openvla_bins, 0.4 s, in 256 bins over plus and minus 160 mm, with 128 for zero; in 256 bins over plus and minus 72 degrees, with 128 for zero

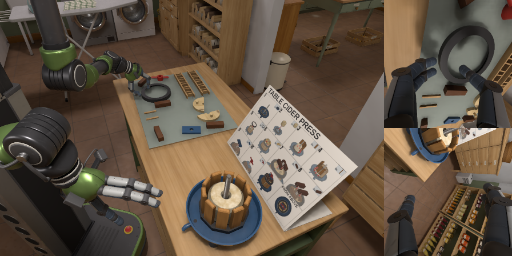R -121 171 523, 76 54 37, 64 -52 -57, 126, tips 0 -75 146, 12 74 147, -12 74 147. L -252 -197 1282, 24 60 76, 80 -56 19, 43, tips 0 30 145, 12 -29 146, -12 -30 146. Base. Camera 773, 1 -74 -67

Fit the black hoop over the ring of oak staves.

128 128 128 128 128 128 255 128 128 128 128 128 128 128 128 128 129 140 139 128 129 128 66 128 124 128 128 132 128 128 132 128 128 128 128
